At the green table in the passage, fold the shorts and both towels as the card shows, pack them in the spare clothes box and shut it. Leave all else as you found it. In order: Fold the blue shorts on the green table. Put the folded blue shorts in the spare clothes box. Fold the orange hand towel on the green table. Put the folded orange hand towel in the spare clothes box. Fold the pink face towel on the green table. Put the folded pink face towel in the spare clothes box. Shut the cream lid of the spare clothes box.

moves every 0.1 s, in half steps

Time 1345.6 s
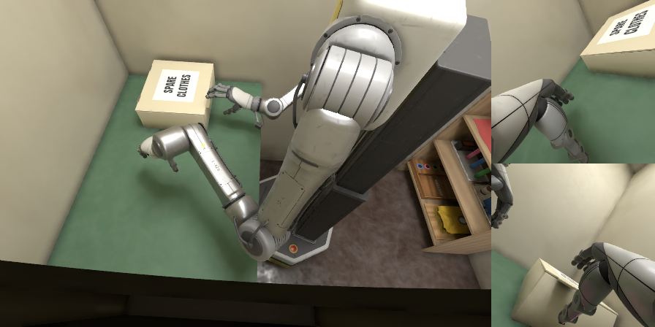C560 R476686427422558521444419515097t509494634i525608636m507608635r489608632e597652463 L432685359500600500584500446104t509510633i525389635m506388635r489387631e516651286

R520492496499502496500i499504499r500505500 L508490500
R520492496499502496500i500501500 L508490500
R519492494499500496500 L508492498
R521492493499500496500 L508490498
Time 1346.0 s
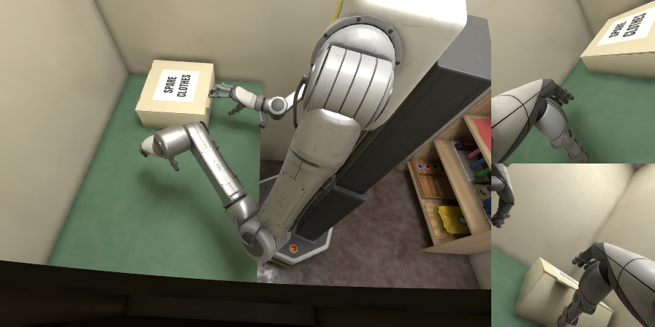C560 R480685426424561521441421517104t509490633i525611635m507613635r489613632e601652461 L434683358500600500584500446104t509510633i525388635m506388635r489387631e517651286

R521492493 L508490498
R518490492499502496500i500501500 L508490498
R518490492 L508490498
R518490492499500496500 L508490500
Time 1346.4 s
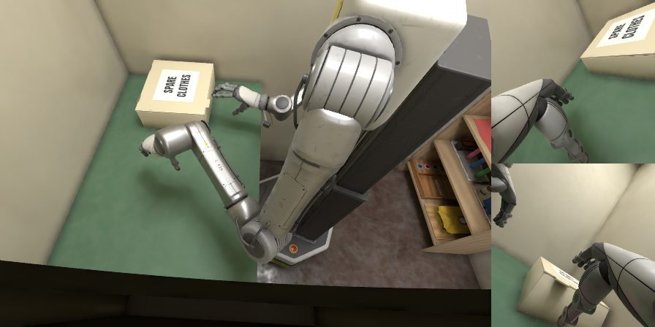C560 R484683424426564521439423518104t509490633i525612635m507613635r489613632e605651460 L435681358500600500584500446104t509510633i525388635m506388635r489387631e517651285

R517490495499500496500 L508490500
R517490495499502496500 L508490500
R517490493e510498497 L508490498
R517490493499500498500 L508490498
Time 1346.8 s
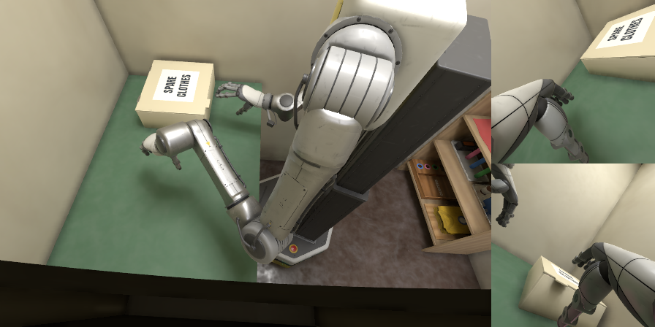C560 R488681423428566521437425519104t509490633i525611635m507613635r489613632e609651459 L436679358500600500584500446104t509510633i525388635m506388635r489387631e518651285

R517490493499500496500 L506492498
R515490493499502496500 L506492498
R515490493 L508492498
R513492494499500498500 L508492498
